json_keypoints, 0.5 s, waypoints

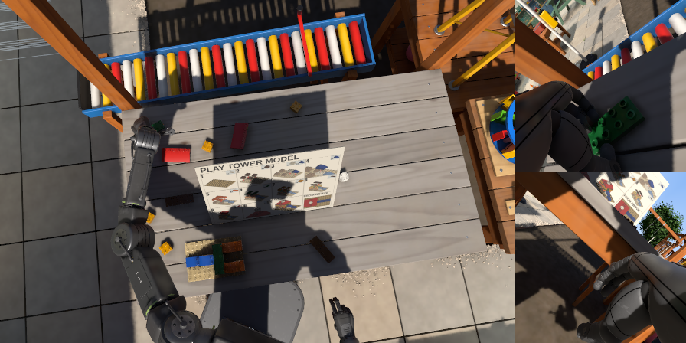R 223 -230 659, 37 22 -90, 78 46 43, 42, tips 13 12 105, 19 67 106, 5 67 105, -8 34 55, -18 33 50. L 567 610 759, 0 0 -100, -59 -81 0, 18, tips 14 -17 91, 14 -59 92, 5 -37 63, -8 -33 56, -18 -33 50. Base. Camera 370 140 1933, 17 5 -98, 37 -93 1
{"right": {"points": [179.0, -256.7, 767.8, 199.0, -244.3, 646.0, 247.4, -215.7, 672.9], "thumb": [12.9, 11.9, 104.8], "index": [19.5, 66.9, 105.5], "middle": [5.4, 66.8, 105.2], "ring": [-8.2, 33.8, 55.4], "little": [-18.1, 32.9, 50.3]}, "left": {"points": [567.4, 609.3, 878.7, 555.6, 594.4, 758.7, 578.2, 625.4, 758.8], "thumb": [13.6, -16.9, 90.5], "index": [13.9, -59.0, 91.7], "middle": [5.4, -36.6, 62.8], "ring": [-8.3, -33.5, 55.6], "little": [-17.5, -32.5, 50.1]}, "base": [0.0, 0.0, 0.000]}

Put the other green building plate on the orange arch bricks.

{"right": {"points": [178.9, -256.6, 767.7, 199.1, -244.3, 646.0, 247.4, -215.7, 672.8], "thumb": [12.8, 11.7, 104.8], "index": [19.5, 67.6, 105.4], "middle": [5.6, 66.7, 105.2], "ring": [-8.2, 34.0, 54.9], "little": [-18.0, 32.9, 50.3]}, "left": {"points": [564.2, 606.8, 908.5, 558.7, 598.0, 788.5, 571.4, 615.5, 788.6], "thumb": [13.5, -22.9, 88.5], "index": [15.1, -52.5, 89.0], "middle": [5.4, -36.6, 59.6], "ring": [-8.2, -33.5, 52.2], "little": [-17.5, -32.5, 48.1]}}
